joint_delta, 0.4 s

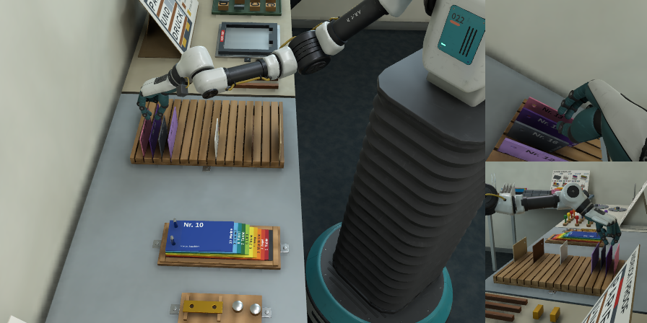R joints 24 31 66 3 -52 42, 553 -563 927, 19 -6 -98, 71 -69 18, 9, tips 15 34 125, 24 59 125, 6 59 125, -10 40 66, -21 39 60. Torso joints 438. Base. Camera 976 411 1853, -41 -54 -74, -79 61 0

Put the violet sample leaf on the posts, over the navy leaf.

R469515509529554477501t499500500i500500500m500500500r500500500l500500500
